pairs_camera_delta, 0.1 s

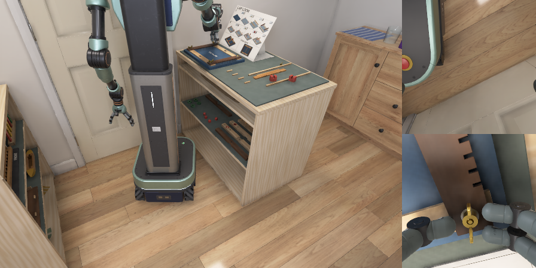R 105 -689 1877, 0 78 62, -25 -60 76, 23, tips 0 -20 129, 12 19 130, -12 19 130. L -537 -77 1680, -6 78 62, -100 -7 -2, 126, tips 0 75 145, 12 -74 147, -12 -74 147. Base. Camera 1480, 0 -78 -62

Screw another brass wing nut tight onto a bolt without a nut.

R: position x=+0 y=+2 z=+2 rotation rx=+0.0 ry=-0.1 rz=+0.0 grip=+1 thumb thumb_x=+0 thumb_y=+0 thumb_z=+0 index index_x=+0 index_y=+0 index_z=+0 middle middle_x=+0 middle_y=+0 middle_z=+0 | L: position x=+0 y=+0 z=+0 rotation rx=+0.1 ry=+0.0 rz=+0.0 | base forward=+0 left=+0 turn_left=+0.0
